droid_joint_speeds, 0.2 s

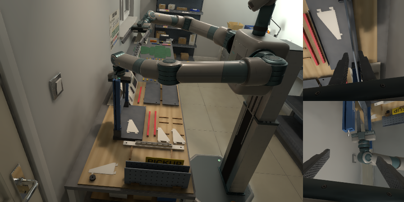R joints 93 59 -84 94 -50 46 145, 713 -222 500, 38 80 -47, -87 48 13, 126. L joints 85 5 -95 52 97 -76 -46, 755 -24 220, 0 -18 -98, 100 -2 0, 26. Torso joints 780. Base. Camera 587 1045 861, -2 -85 -53, -100 -2 7

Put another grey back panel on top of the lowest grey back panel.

[-0.01, 0.00, 0.00, 0.01, 0.00, -0.01, 0.00, 0.01, 0.14, 0.19, -0.07, 0.62, -0.02, 0.06, 0.80, 0.79, 0.005, 0.000, 0.000, 0.00]
